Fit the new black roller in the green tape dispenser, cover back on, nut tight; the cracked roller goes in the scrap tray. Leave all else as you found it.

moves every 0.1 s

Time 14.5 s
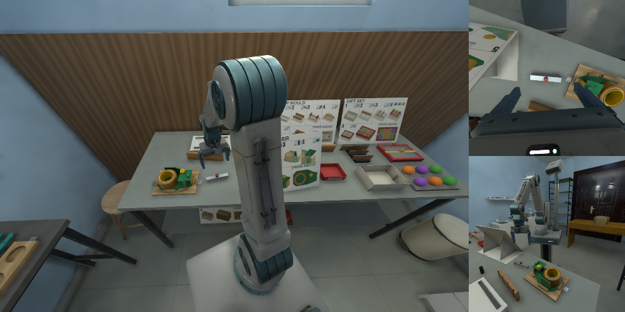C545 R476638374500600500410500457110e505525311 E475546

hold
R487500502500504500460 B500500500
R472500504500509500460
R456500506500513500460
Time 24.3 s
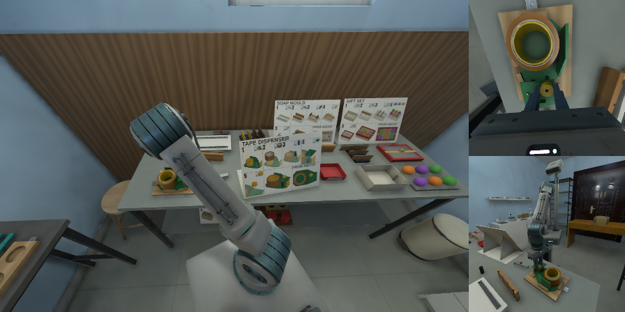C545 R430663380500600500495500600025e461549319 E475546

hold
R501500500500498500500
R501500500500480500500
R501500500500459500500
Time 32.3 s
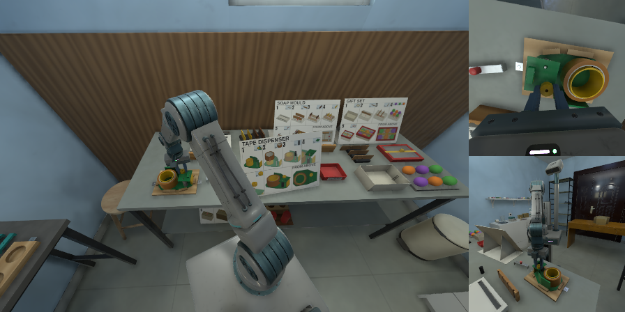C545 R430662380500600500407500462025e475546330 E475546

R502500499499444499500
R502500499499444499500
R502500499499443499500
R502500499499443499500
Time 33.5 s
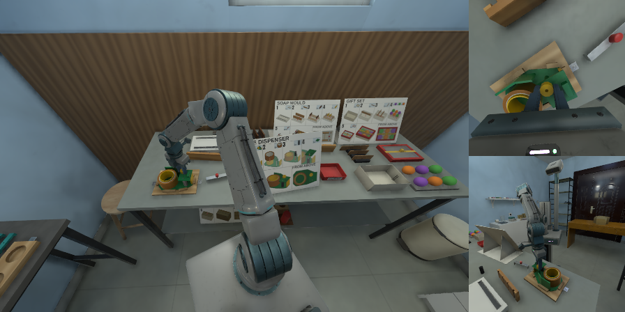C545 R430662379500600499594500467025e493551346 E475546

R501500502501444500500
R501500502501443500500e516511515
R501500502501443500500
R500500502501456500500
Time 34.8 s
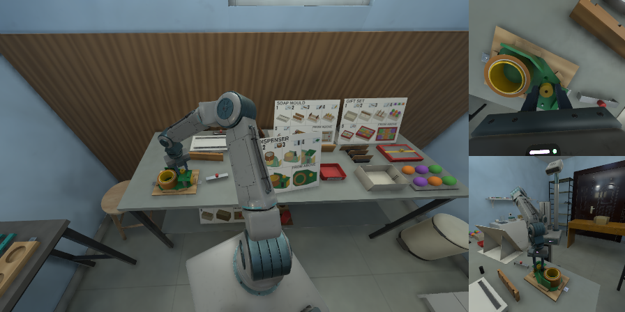C545 R430662379500600500584500554033e500556353 E475546

R500500500500523501500
R500500500500546501500
R500500499500557500500
R500499499500558500500
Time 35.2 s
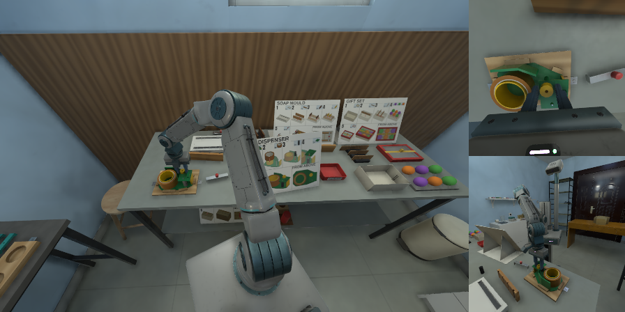C545 R430662379500600500600500496033e497553349 E475546

R500500500500558500500
R501500501500557500500
R500500501500557501500
R500499500500558501500
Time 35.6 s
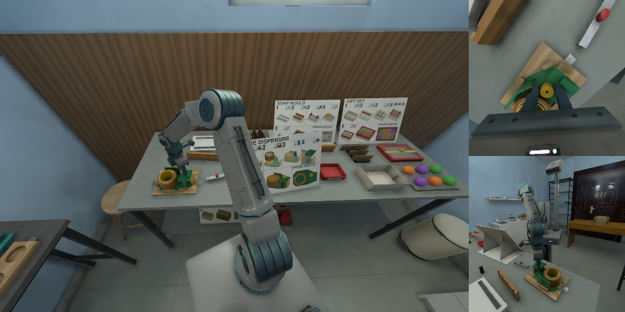C545 R430662379500600500565500424033e491550344 E475546

R501499499500558500500
R501500500500557500500
R500500500500557500500
R500500500500557500500
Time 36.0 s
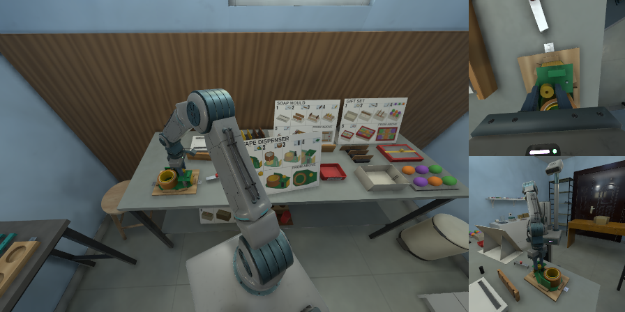C545 R430662379500600500488500401033e485547338 E475546

R500500500500558500500
R500500500500558500500
R500500500500557500500
R500500500500557500500
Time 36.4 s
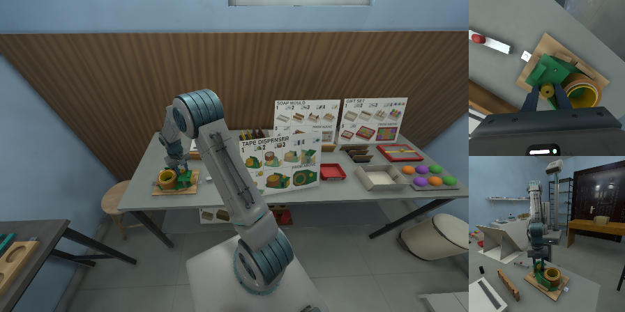C545 R430662379500600500419500441033e478546333 E475546

R500500500500557500500
R501500500500558500500
R501500500500558500500
R500500500500557500500
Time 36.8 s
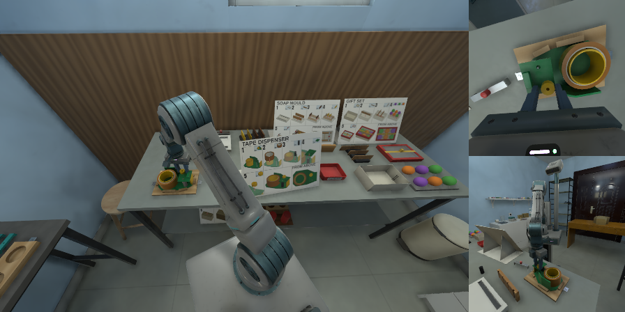C545 R430662380500600500402500520033e472546327 E475546

R499501497500557500500
R500500499500557500500
R501500500500558500500
R501500500500558500500
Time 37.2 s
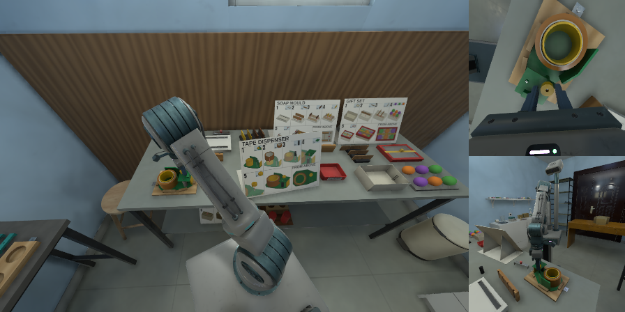C545 R430662380500600500448500585033e466547322 E475546

R500501500500557500500
R500500500500557500500
R500500500500557500500
R500500500500554500500
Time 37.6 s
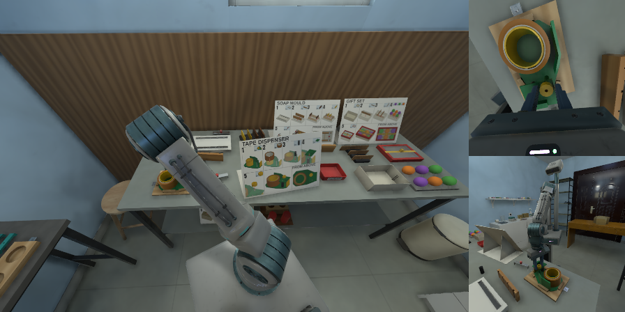C545 R430662380500600499526501597033e460549317 E475546

R500500500500535500500
hold
hold
hold
R500500500500500500467
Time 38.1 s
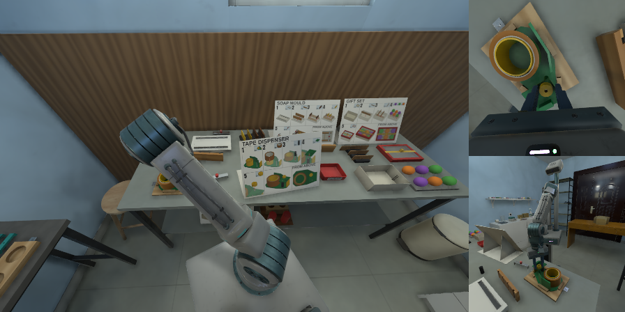C545 R430662380500600499546501589033e458550315 E475546

hold
hold
hold
R501500500500488500500
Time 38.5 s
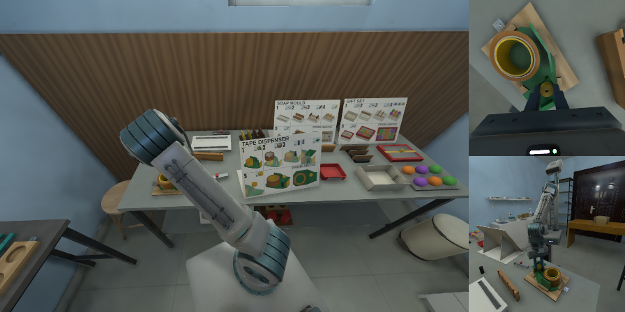C545 R430662380500600499546501589025e458550315 E475546

R500500500500466500500
R500500500500449500500
R500500500500443500500
R500500500500442500500
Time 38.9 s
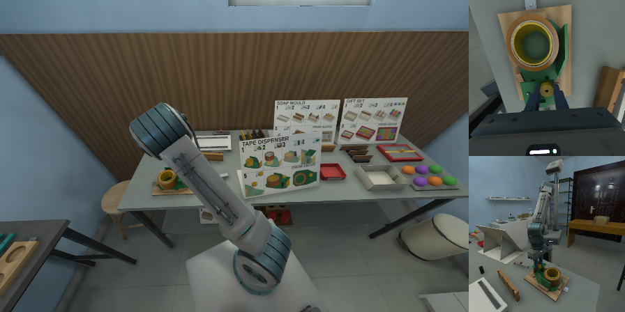C545 R430662380500600500486500599025e462548319 E475546

R500500500500442500500
R500500500500443500500
R500500500500443500500
R500500499500442500500
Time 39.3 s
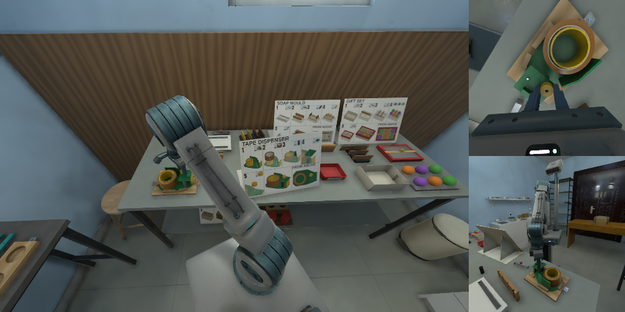C545 R430662380500600500418500558025e468547324 E475546

R501500499500442500500
R501500499500443500500
R501500499500443500500
R501500499500442500500
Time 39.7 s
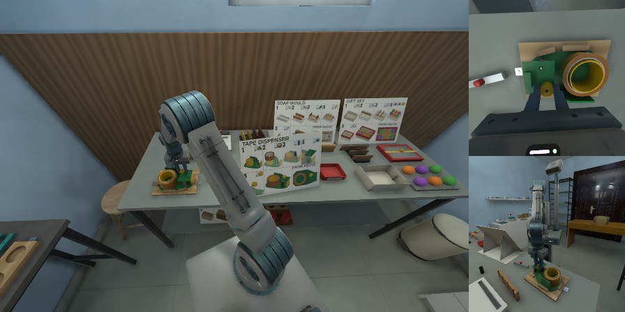C545 R430662380500600500402500479025e475546329 E475546

R501500499500442499500
R501500499500443499500
R501500500499443499500
R502500500499442499500e518504517
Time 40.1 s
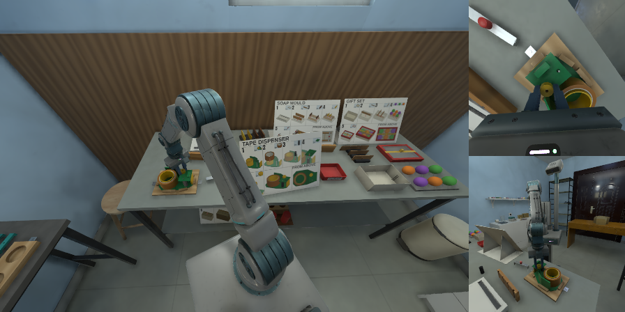C545 R430662379500600500449500414025e480546334 E475546

R502500500499442500500
R502500500500443500500
R502500500500443499500
R501500500500443499500
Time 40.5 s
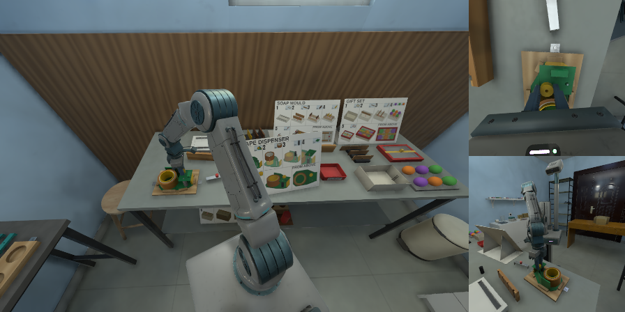C545 R430662379500600500529500404025e487548340 E475546

R501500501500443499500
R501500501500442500500
R501500501500442500500
R501500501500443500500
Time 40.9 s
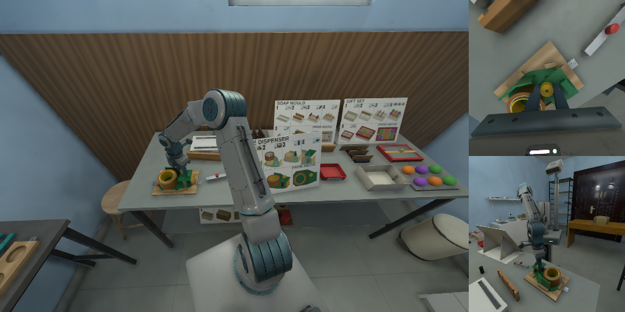C545 R430662379500600499590500456025e493551346 E475546

R501500501501443500500
R500500501501443500500
R500500502501442499500
R500500502500454499500
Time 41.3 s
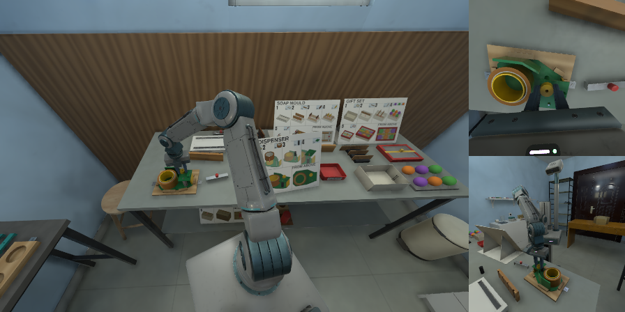C545 R430662379500600500593500536025e499555351 E475546

R500500501500477500500
R500500501501494500510
R500500501501500500508
hold
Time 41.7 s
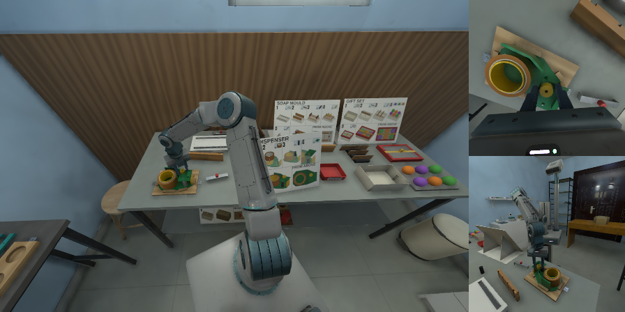C545 R430662379500600500584500554033e500556353 E475546

hold
hold
hold
hold
R500500500500522500500
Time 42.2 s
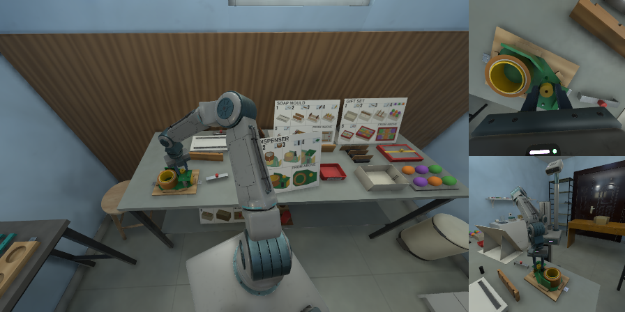C545 R430662379500600500585500552033e500556352 E475546

R500500500500545500500
R500499500500557500500
R500499500500558500500
R500500500500558500500
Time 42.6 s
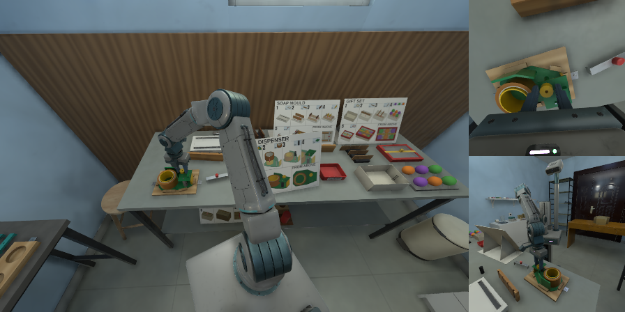C545 R430662379500600500597500475033e495552348 E475546

R500500500500558500500
R500500500500557500500
R501499500500557500500
R501500500500557500500
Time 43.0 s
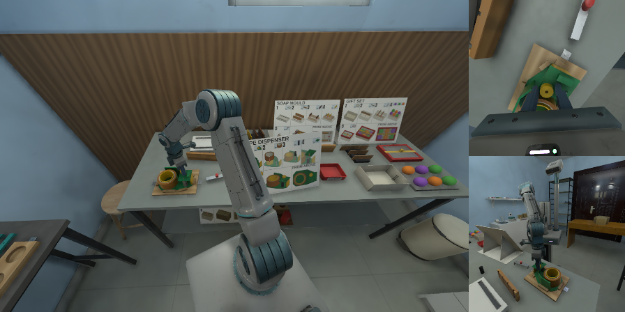C545 R430662379500600499548499412033e489549342 E475546

R500500500501558500500
R500500499500558500500
R500500499500557500500
R501500500500557500500
